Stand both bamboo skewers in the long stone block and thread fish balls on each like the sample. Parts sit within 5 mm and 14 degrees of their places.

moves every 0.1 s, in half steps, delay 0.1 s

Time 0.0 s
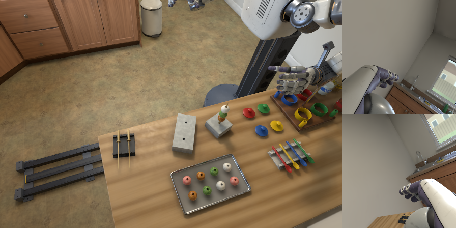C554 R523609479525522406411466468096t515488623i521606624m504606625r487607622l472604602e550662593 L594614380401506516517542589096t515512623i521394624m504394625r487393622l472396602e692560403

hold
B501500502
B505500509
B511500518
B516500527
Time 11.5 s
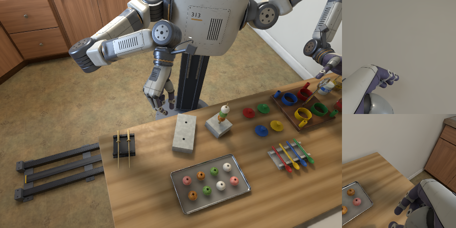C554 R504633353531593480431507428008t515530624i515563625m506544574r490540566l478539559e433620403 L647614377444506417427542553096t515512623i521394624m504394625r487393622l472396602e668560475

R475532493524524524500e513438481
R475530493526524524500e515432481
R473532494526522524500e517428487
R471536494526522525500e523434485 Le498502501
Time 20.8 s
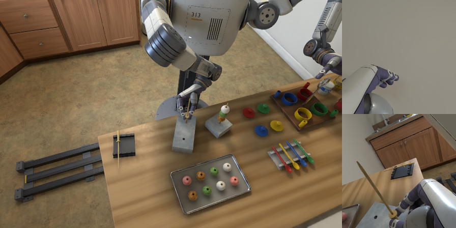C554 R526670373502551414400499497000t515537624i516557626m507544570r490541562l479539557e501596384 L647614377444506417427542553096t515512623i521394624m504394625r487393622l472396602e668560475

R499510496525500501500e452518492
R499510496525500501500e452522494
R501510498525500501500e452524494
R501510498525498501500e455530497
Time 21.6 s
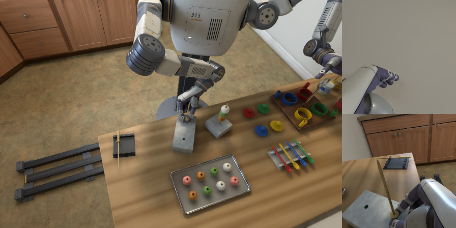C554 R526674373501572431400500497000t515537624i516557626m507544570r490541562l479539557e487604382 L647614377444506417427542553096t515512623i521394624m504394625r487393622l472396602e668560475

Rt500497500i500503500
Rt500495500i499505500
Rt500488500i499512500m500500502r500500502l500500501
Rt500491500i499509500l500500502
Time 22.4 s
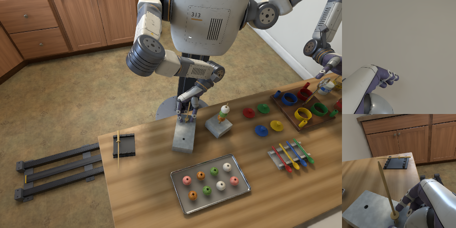C554 R526675373502572430400500497015t515526624i515568626m506544573r490541565l478539559e487604382 L647614377444506417427542553096t515512623i521394624m504394625r487393622l472396602e668560475

R501500502t500503500i500496499r500499501
R497488518506500500500t500504499i500495499m500500499r500500499l501500499e498484501
R490474536517498501500t500503500i500498500m499500500r499500500l501500500e499452504
R470464526526498503500t500503500i500499500m500500499e476414509
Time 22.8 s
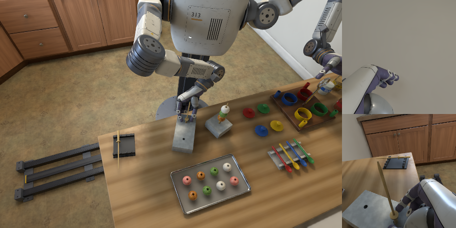C554 R526673375502574433400500497011t515528624i515565625m506544574r490540565l479539559e487600382 L647614377444506417427542553096t515512623i521394624m504394625r487393622l472396602e668560475

R447466497535498504500t500500501m500500501r500500501e441406518
R431470471541498504500t500502500i500498500m501500500r500500499l500500499e403424525
R425474458543496504500t500499500i500500501m500500501r501500500l500499500
R424480454540496502500l500500501
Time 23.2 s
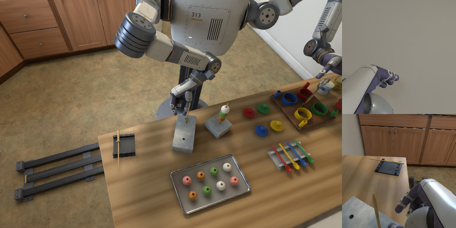C554 R515667375501588452400498495009t515530625i515564625m507544574r490540565l479539559e470585387 L647614377444506417427542553096t515512623i521394624m504394625r487393622l472396602e668560475

R424486456540496502500i500501500r500500501l500500501
R424494456541496504500
R424498454541496504500
R422506455539496505500
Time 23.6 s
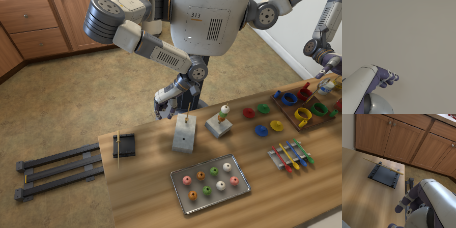C554 R499665367500598479400498492010t515529624i515565625m506544574r490540566l479539560e453583394 L647614377444506417427542553096t515512623i521394624m504394625r487393622l472396602e668560475

R422508455539496505500
R424510454539496505500
R424510454541496504500
R424510456541496504500
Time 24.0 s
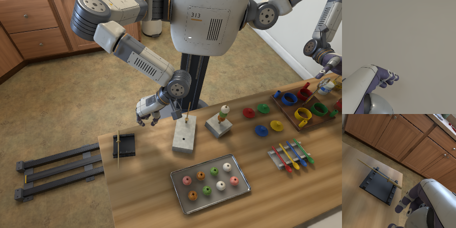C554 R484667359498600507401499489010t515529624i515565625m506544574r490540566l479539560e446585396 L647614377444506417427542553096t515512623i521394624m504394625r487393622l472396602e668560475

R424510456539496505500
R426510455539496505500
R426512455539496505500
R437510463533496505500
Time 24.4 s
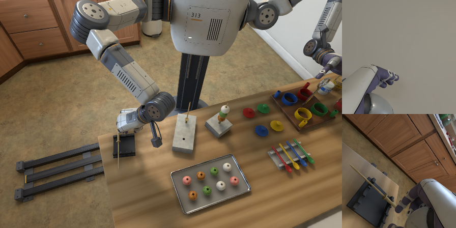C554 R470669352495595531401499487010t515529624i515565625m506544574r490540566l479539560e446588395 L647614377444506417427542553096t515512623i521394624m504394625r487393622l472396602e668560475

R452508473524498503500
R472504483513498502500
hold
hold
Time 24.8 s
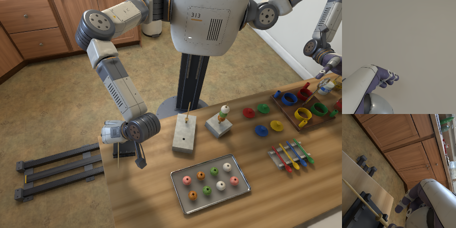C554 R459670347493587548401500485010t515529624i515565625m506544574r490540566l479539560e449593392 L647614377444506417427542553096t515512623i521394624m504394625r487393622l472396602e668560475

R502500501500500500500
hold
R500500500
R499504502
R498514513
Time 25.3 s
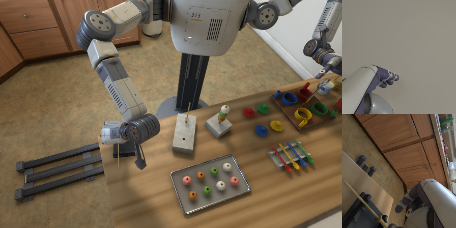C554 R459670347493587549401500485010t515529624i515565625m506544574r490540566l479539560e450593392 L647614377444506417427542553096t515512623i521394624m504394625r487393622l472396602e668560475

R496526522t500502500i500498500
R497534524t500504499i500497499m500500498r500500498l500500498
R498536520t500502500i500499500m500499500r500500499l500500499e498508499
R499534511t500503499i500498499m500500499r500500499l500500499e503512495
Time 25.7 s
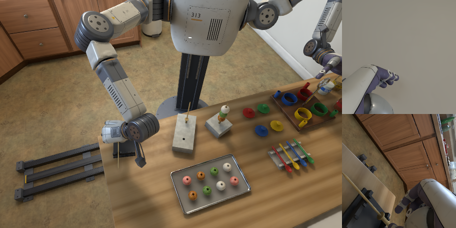C554 R459675351493587549401500485007t515531624i515563625m506544573r490540565l478539559e447595393 L647614377444506417427542553096t515512623i521394624m504394625r487393622l472396602e668560475

R501530502m500500498r500500499l501501499
R500524500t499500500i499500500m500500501r500500501l501500501
R500516500t500501500i500499500m500500499r500501500l501500500
Rr500500499l500500499
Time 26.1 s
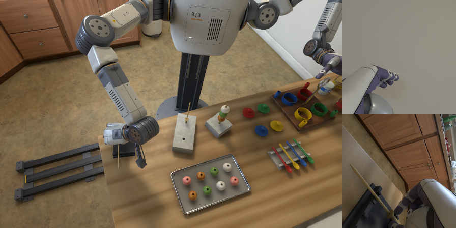C554 R459680351493587549401500485005t515533624i515562625m506544573r490540565l479539559e448597392 L647614377444506417427542553096t515512623i521394624m504394625r487393622l472396602e668560475

Rt500501500i500499500m500500498r500500498
Rt500500501i500501501m500500502r500500501l500500501
Rt500503501i500498501r500500502
Ri500497500
